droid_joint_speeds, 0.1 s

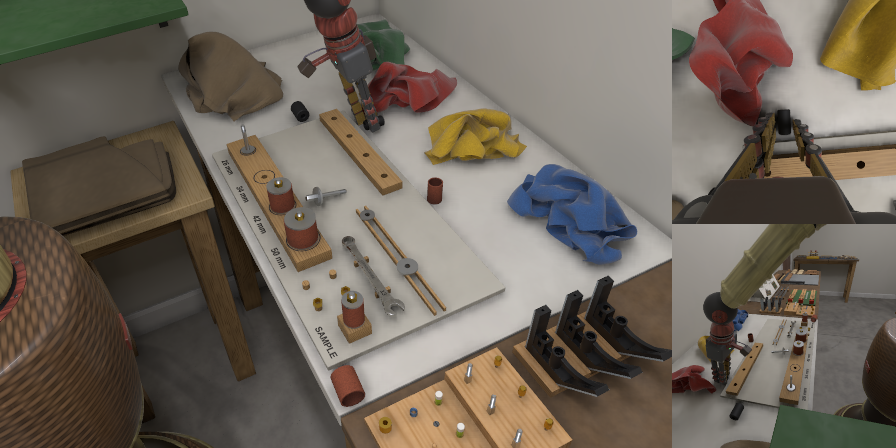R joints -19 40 26 66 -9 35 29, 764 224 27, 24 -1 -97, -6 -100 0, 28. Torso joints 244. Base. Camera 310 -681 705, 27 67 -69, 90 -43 -7

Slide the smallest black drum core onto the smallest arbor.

[0.00, 0.00, 0.00, 0.00, 0.00, 0.00, 0.00, 0.90, 0.000, 0.000, 0.000, 0.00]
